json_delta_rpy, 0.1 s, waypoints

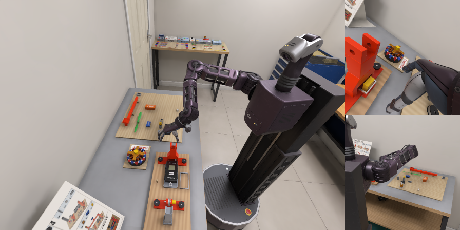R 528 -59 939, 6 16 -98, 96 -26 1, 81, tips 13 -11 103, 19 88 105, 5 90 105, -8 34 56, -18 33 50. Base. Camera 641 480 1614, -17 -73 -66, -98 19 4

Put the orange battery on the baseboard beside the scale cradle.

{"arm": {"position": {"x": 13.9, "y": -33.3, "z": 10.0}, "rotation": {"roll": 0.0, "pitch": -0.1, "yaw": -0.1}, "grip": 0.99, "thumb": {"thumb_x": 0.0, "thumb_y": 1.0, "thumb_z": 1.0}, "index": {"index_x": 1.0, "index_y": 0.0, "index_z": 0.0}, "middle": {"middle_x": 0.0, "middle_y": -1.0, "middle_z": 0.0}, "ring": {"ring_x": -0.1, "ring_y": 0.1, "ring_z": -0.6}, "little": {"little_x": -0.2, "little_y": -0.2, "little_z": -1.7}}}
